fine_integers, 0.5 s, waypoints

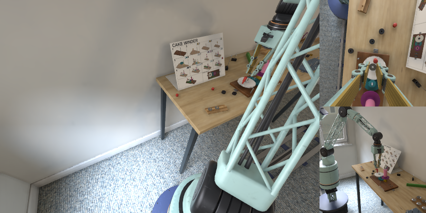R 443 -668 145, -1 3 -100, 100 -3 -1, 22. Base. Camera 51 173 608, 61 -31 -73, -46 -89 0
44251,-66829,14472,-22408,-21648,-173,2242,0,0,0

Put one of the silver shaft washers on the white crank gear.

45054,-69560,10601,-22376,-21998,0,1221,1,8,1
